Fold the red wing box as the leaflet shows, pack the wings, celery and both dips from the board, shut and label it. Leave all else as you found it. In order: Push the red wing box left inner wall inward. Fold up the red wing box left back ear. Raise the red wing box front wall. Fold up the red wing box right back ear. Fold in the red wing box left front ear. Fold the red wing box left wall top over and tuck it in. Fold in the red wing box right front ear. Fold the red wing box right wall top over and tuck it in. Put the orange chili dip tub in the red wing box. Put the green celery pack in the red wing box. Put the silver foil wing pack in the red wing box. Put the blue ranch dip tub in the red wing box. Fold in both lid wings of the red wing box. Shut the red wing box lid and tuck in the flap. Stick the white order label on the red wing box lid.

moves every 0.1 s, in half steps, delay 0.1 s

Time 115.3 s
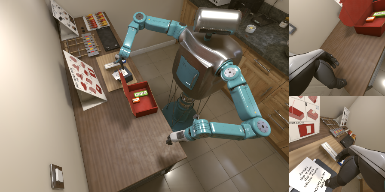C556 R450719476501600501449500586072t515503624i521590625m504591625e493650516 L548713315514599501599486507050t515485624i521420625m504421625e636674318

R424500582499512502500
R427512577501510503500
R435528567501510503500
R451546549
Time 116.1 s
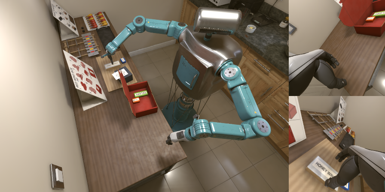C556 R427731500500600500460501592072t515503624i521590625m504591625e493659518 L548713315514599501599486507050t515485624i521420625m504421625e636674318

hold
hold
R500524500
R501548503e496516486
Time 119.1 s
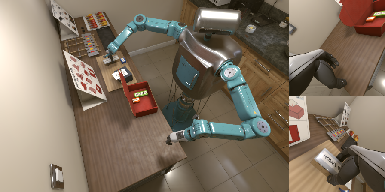C556 R428728501500600500445500584052t515513624i521580626m504580625e495656525 L548713315514599501599486507050t515485624i521420625m504421625e636674318

R526490519500430500500
R526490519500430500500
R528490520498428499500
R530490520498428499500
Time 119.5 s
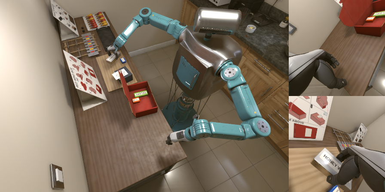C556 R433724505500600500411500546052t515513624i521580626m504580625e506655544 L548713315514599501599486507050t515485624i521420625m504421625e636674318

R527490521500430500500
R529490513500432500500
R540492480500446500500
R552496446500464500500
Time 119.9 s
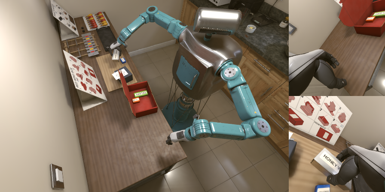C556 R440722509500600500400500495052t515513624i521580626m504580625e519659557 L548713315514599501599486507050t515485624i521420625m504421625e636674318

R558500422501480498500
R556500412
R554500407498498499500e468488476
R554502407498498499500e460482469
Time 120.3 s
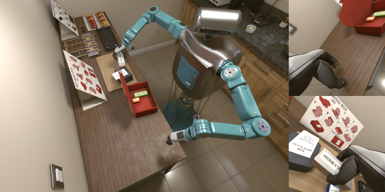C556 R451722494500600501403500478052t515513624i521580626m504580625e519659557 L548713315514599501599486507050t515485624i521420625m504421625e636674318

R554502407
R554500407500498500500
R556500408
R556500408500498500500e445480430
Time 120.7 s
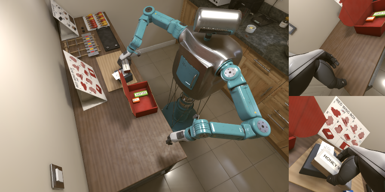C556 R463722474500600500403500476052t515513624i521580626m504580625e510656548 L548713315514599501599486507050t515485624i521420625m504421625e636674318

R555502405t499511499
R554500407500498500500
R556500408
R556502408498498499500e460494397
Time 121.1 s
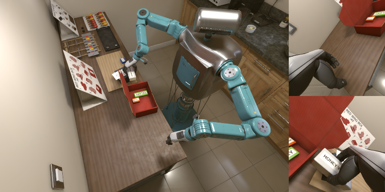C556 R475723454500600500403500475052t515513624i521580626m504581625e498653531 L548713315514599501599486507050t515485624i521420625m504421625e636674318

R554502407e467494392
R554500407500498500500e475496385
R554500407500496500500
R554500407
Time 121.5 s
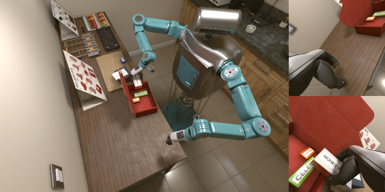C556 R487723434500600500403500474052t514513624i521580626m504581625e491652508 L548713315514599501599486507050t515485624i521420625m504421625e636674318

R554500407
R554502407500498500500t502511499i500493499e511506390
R545510406e520508395
R535524410e524520404
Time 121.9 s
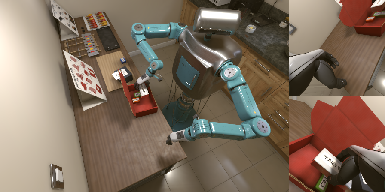C556 R499724414500600500404500473052t514513624i521580626m504581625e491654484 L548713315514599501599486507050t515485624i521420625m504421625e636674318

R518552432e520538429
R503576456e516552457
R495580479e512550477
R497572496e508542489
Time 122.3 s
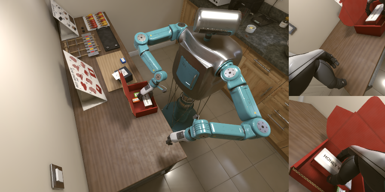C556 R504734399500600500404500472052t515513625i521580626m504580625e496661467 L548713315514599501599486507050t515485624i521420625m504421625e636674318

R499558502
R499542502t500508499i500495499m500498499
R499522502t500503500i500498500m500499500
Rt500499500i500501500m500501500
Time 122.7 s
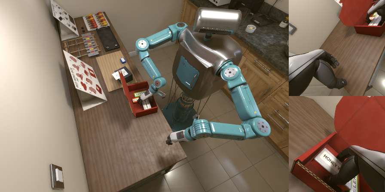C556 R503747398500600500404500472052t515513624i521580625m504580625e498669465 L548713315514599501599486507050t515485624i521420625m504421625e636674318

R500500500t500499500i500501500m500501500
Rt500498500i500502500m500502500
Rt500498500i500502500m500503500
Rt500496500i500504500m500504500
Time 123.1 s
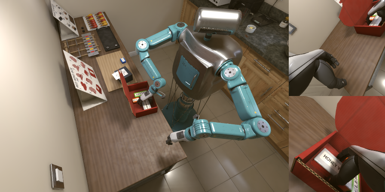C556 R503748398500600500404500472057t515510625i521582625m504583625e498670465 L548713315514599501599486507050t515485624i521420625m504421625e636674318

Rt500497500
Rt500499500
hold
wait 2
R500460500
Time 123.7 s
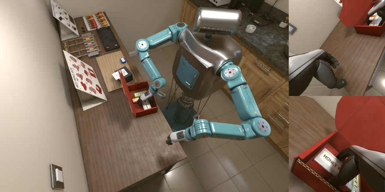C556 R503748399500600500404500472063t515508625i521585625m504586625e498670465 L548713315514599501599486507050t515485624i521420625m504421625e636674318

R500420500t500503500i500497500m500497500e490448510
R499398502i500498500m500499500e489434512
R497400510t500507500i500495500m500497500e489440521
R484422539501498498500t500501500i500499500m500499500e484448548
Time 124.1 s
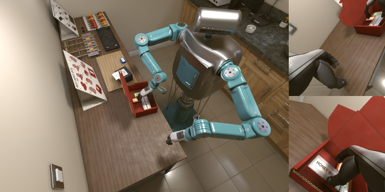C556 R503731399500600499404500472059t515510625i521583625m504584625e496661467 L548713315514599501599486507050t515485624i521420625m504421625e636674318

R470446568500496500500t500504500i500497500m500497500
R462472588500494500500t500498500i500501500m500499500
R460490596502494501500
R459496598503494499500m500501500e492488613
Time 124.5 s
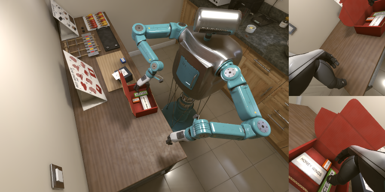C556 R497721414500600499405500469054t515512625i521581625m504582625e491652483 L548713315514599501599486507050t515485624i521420625m504421625e636674318

R460496596501494498500e501488616
R459496598500496500500e510496621
R459496598500496500500e521500622
R459496598500494500500e534498620
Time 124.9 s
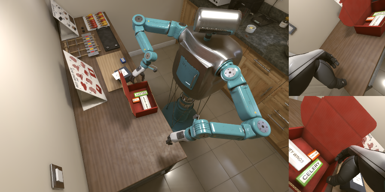C556 R488721435500600500406500465057t515511625i521582625m504583625e491651508 L548713315514599501599486507050t515485624i521420625m504421625e636674318

R459496598500494500500
R459496598500496500500
R459496598503496499500
R459496598503494499500
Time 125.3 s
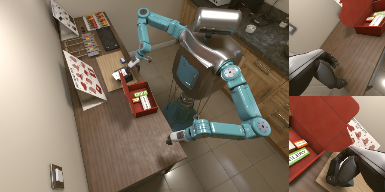C556 R479720456500600499408500461057t515511625i521582625m504583625e500652534 L548713315514599501599486507050t515485624i521420625m504421625e636674318

R459496598500494500500
R459496598500494500500
R459496598500496500500
R457496597500496500500
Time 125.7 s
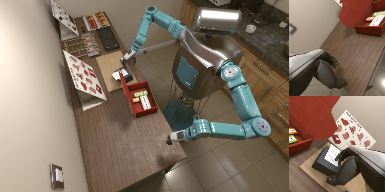C556 R470719477500600500410500457057t515511625i521582625m504583625e516657554 L548713315514599501599486507050t515485624i521420625m504421625e636674318

R457498597502494501500
R455500596502494501500
R455504594
R450508594500496500500e528516511
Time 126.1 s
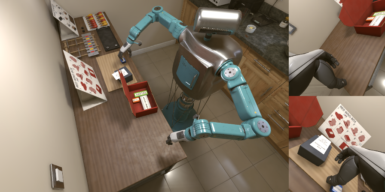C556 R461718498500600500411500454057t515511625i521582625m504583625e529662563 L548713315514599501599486507050t515485624i521420625m504421625e636674318

R449514591
R456530578
R467548562502498501500
R482560534
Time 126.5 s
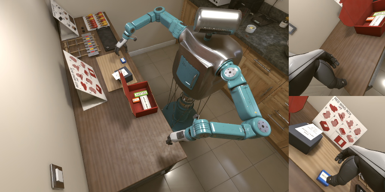C556 R451723516500600499412500453057t515511625i521582625m504583625e532664565 L548713315514599501599486507050t515485624i521420625m504421625e636674318

R493558512
R499538502
hold
hold
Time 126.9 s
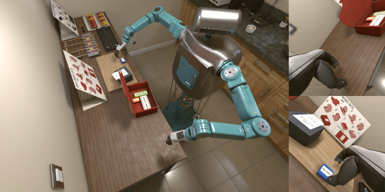C556 R449733518500600500412500452057t515511625i521582625m504583625e530663564 L548713315514599501599486507050t515485624i521420625m504421625e636674318

hold
R500534500
R501566498500498500500
R501568498
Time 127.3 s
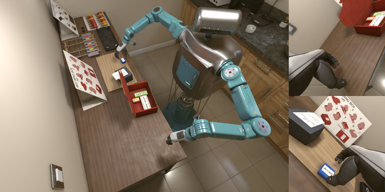C556 R449738518500600500412500452057t515511625i521582625m504583625e529663563 L548713315514599501599486507050t515485624i521420625m504421625e636674318

R500550500
R500528500
hold
hold
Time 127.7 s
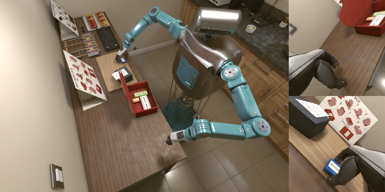C556 R449747518500600500413500451057t515511625i521582625m504583625e524662560 L548713315514599501599486507050t515485624i521420625m504421625e636674318

Rt500503500i500497500m500497500
Rt500508500i500492500m500491500
Rt500512500i500488500m500488500
Rt500511500i500489500m500489500
Rt500503500i500498500m500499500
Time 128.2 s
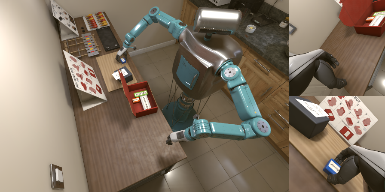C556 R449747518500600500413500451042t515517625i521575626m504575626e524662560 L548713315514599501599486507050t515485624i521420625m504421625e636674318

Rt500506499i500497499m500500499
Rt501510497i500495498m500499498
Rt501509498m500497499
R500496500t501511498i499492499m500495499
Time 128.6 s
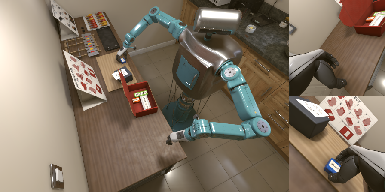C556 R449747518500600500413500451038t515520624i521573625m504574625e524662560 L548713315514599501599486507050t515485624i521420625m504421625e636674318

R500478500
R500460500
R500450500
R500452500
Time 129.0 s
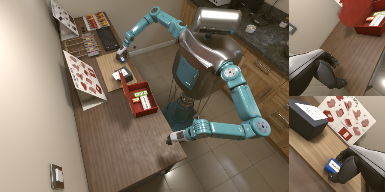C556 R449742518500600500413500451037t515520624i521572626m504572625e526663562 L548713315514599501599486507050t515485624i521420625m504421625e636674318

R501468498
hold
hold
hold
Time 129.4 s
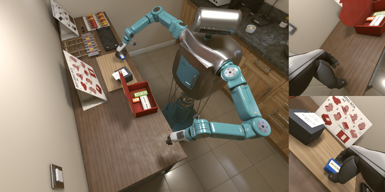C556 R449736518500600500413500452037t515520624i521572626m504572625e529663563 L548713315514599501599486507050t515485624i521420625m504421625e636674318

R502466492500478500500
R505436482500454500500
R510446464500438500500
R515474451500430500500
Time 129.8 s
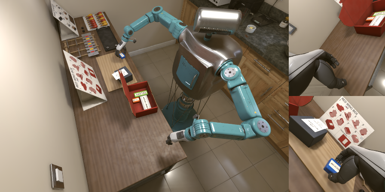C556 R450729516500600500421500438037t515520624i521572626m504572625e530662563 L548713315514599501599486507050t515485624i521420625m504421625e636674318

R515488447500428500500
R515490447498428499500
R518490446498428499500
R518490444500430500500
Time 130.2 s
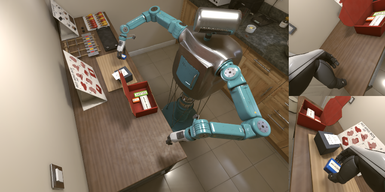C556 R453725506500600500462500407037t515520624i521572626m504572625e522660559 L548713315514599501599486507050t515485624i521420625m504421625e636674318

R518492441500430500500
R519492435499434502500
R524496420500456500500
R530498405500480500500
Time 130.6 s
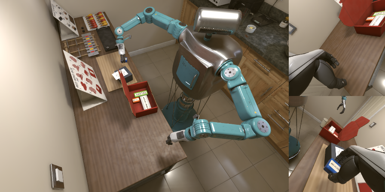C556 R457723493500600500513500401037t515520624i521572626m504572625e511658549 L548713315514599501599486507050t515485624i521420625m504421625e636674318

R532502397500492500500
R532502397
R532502397500498500500t500510498e472486460
R531502399
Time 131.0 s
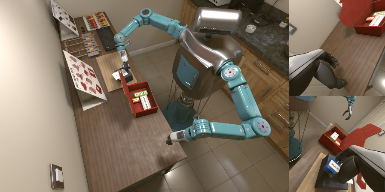C556 R464723472500600500523500403037t515520624i521572626m504572625e505657542 L548713315514599501599486507050t515485624i521420625m504421625e636674318

R531500399498498499500
R531502399
R532502397500498500500e468490433
R532502397e471484428
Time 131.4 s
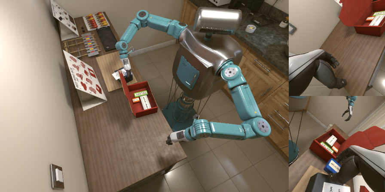C556 R471723450500600500524500403037t515520624i521572626m504572625e498655530 L548713315514599501599486507050t515485624i521420625m504421625e636674318

R532500397499498502500e474488425
R531500399e477494420
R531502399498498499500e482494415
R530502398498498499500
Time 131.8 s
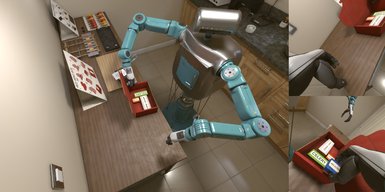C556 R478724428500600501525501403037t515520624i521572626m504572625e492653513 L548713315514599501599486507050t515485624i521420625m504421625e636674318

R532502397
R532504397499498502500
R530512401e503506404
R529526407e509516407
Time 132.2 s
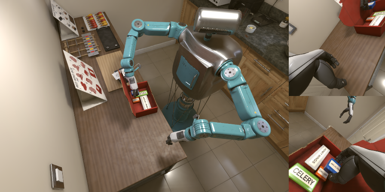C556 R485724406500600500527500404037t515520624i521572626m504572625e490653494 L548713315514599501599486507050t515485624i521420625m504421625e636674318

R521552432e510534426
R513576459e509552453
R504582484e508556472
R499574497e507550483
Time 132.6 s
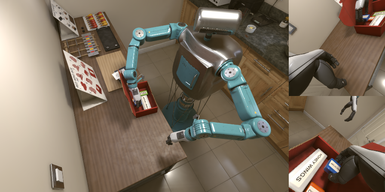C556 R490735391500600500527500404037t515520624i521572626m504572625e492660478 L548713315514599501599486507050t515485624i521420625m504421625e636674318

R499556502500498500500e506538489
R500542500t500508499i500495499m500497500
R500522500t500503500i500498500m500499500
Rt500499500i500501500m500501500
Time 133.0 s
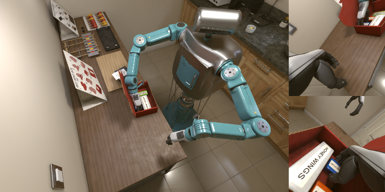C556 R490748390500600500528500404037t515520624i521572626m504572625e494669475 L548713315514599501599486507050t515485624i521420625m504421625e636674318

R499500502t500499500
Rt500499500i500502500m500502500
Rt500498500i500502500m500503500
Rt500497500i500503500m500503500
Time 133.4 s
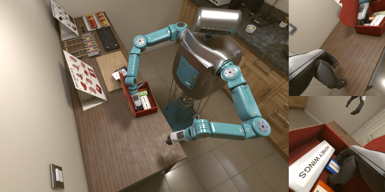C556 R490749390500600500528500404041t514518624i521574626m504574625e494669475 L548713315514599501599486507050t515485624i521420625m504421625e636674318

Ri500503500
Rt500499500i500503500
Rm500501500
R500492500
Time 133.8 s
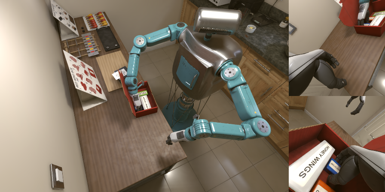C556 R490749390500600500528500404047t514516624i521578626m504577625e494669475 L548713315514599501599486507050t515485624i521420625m504421625e636674318

R501460498
R501424498
R502406501e492432514
R508406502500500500500
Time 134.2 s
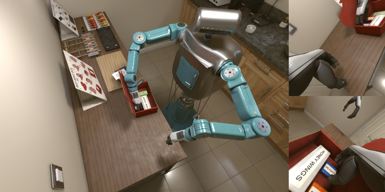C556 R490738390500600500528500404047t514516624i521578626m504577625e493664477 L548713315514599501599486507050t515485624i521420625m504421625e636674318

R520410506t501500500
R529418509
R521450507
R508484502
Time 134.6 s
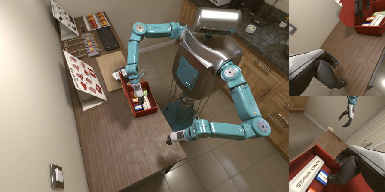C556 R494720391500600500528500404047t515516624i521578626m504577625e492650481 L548713315514599501599486507050t515485624i521420625m504421625e636674318

hold
hold
B500501499
B498504489
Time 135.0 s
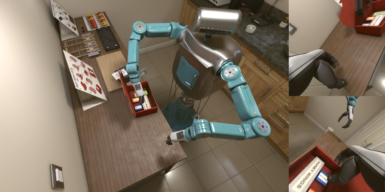C556 R494719391500600500528500404047t515516624i521578626m504577625e492648481 L548713315514599501599486507050t515485624i521420625m504421625e636674318

R500500500 B496510472
B494517456
B493521446
B493521445
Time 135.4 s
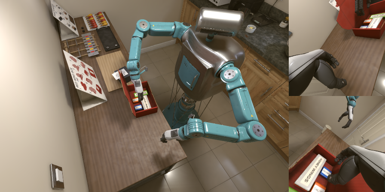C556 R493719399500600500518500402047t515516624i521578626m504577625e498648487 L539713318514599499599486497050t515485624i521420625m504421625e629674314

B494517453
B496511469
hold
hold
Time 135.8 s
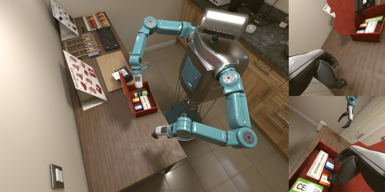C556 R493719408500600500506500400047t515516624i521578626m504577625e510648496 L528713322514599498598486485050t515485624i521420625m504421625e615674306

hold
hold
hold
R500498504498498504500m500501500 L497498505501498503500t500501500
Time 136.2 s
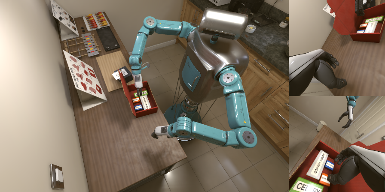C556 R493719408500600500507500400047t515516624i521578626m504577625e510648496 L529713322514599498598486485050t515485624i521420625m504421625e615674306

R492494532485488519500t500499500i500501500m500502500 L481484540500492513500t500506500i500494500m500494500
R482488563470476534500 L464470576500484525500
R480486580464470542500 L454462595499480531500t500505500
R480486580462470546500t500499500 L453464597500480534500
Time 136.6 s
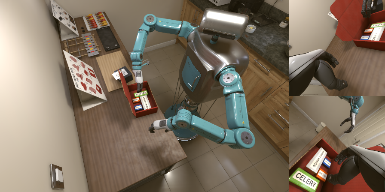C556 R490717416484598485519488403049t515515624i521579626m504579625e511650508 L523709332502600498600498493060t515490624i521415625m504416625e614675307

R478488575462470546500 L455466594500480534500
R477488576465470545500e553586601 L455466594501480532500
R476490580465470545500e562584588 L452464594501480532500
R474492579464468546500e562580567 L452464594500480534500
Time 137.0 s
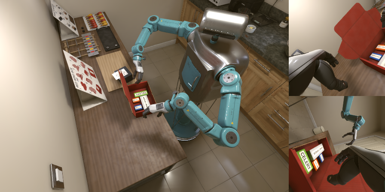C556 R485714432461580454546474415050t515514624i521579626m504579625e520666533 L512701353478597496597522508062t515492624i521415625m504415625e602683311

R472492578464468546500 L454464595495482538500
R471490575463468548500e548570528 L458464596494486542500
R471490575461470547500e539572507 L460462596492488545500
R470490573461470547500e525572486 L462464597490490549500
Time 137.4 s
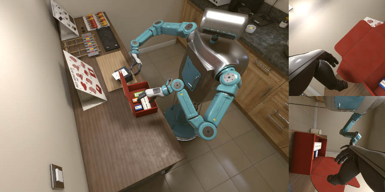C556 R478711447453548426573474437050t515514624i521579626m504579625e532681544 L501693373452587490585549518062t515492624i521415625m504415625e583692323

R460492562464470546500e501568455 L460464596487490550500
R452496543468474542500e475560428 L457464593489490546500
R453502500479484527500e464542415 L438466578492494532500
R458506464e463526417 L420470561495498518500
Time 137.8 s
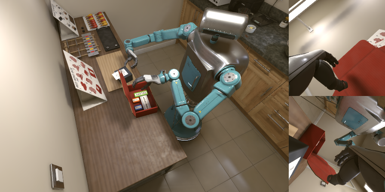C556 R470708459460514409590485458050t515514624i521579626m504579625e533695537 L491685393427565479563576518062t515492624i521415625m504415625e568698341

R474504464499498502500e475510446 L407476539
R491502484e490502481 L406488520501500503500
Re498500499 L421508503
L446530491
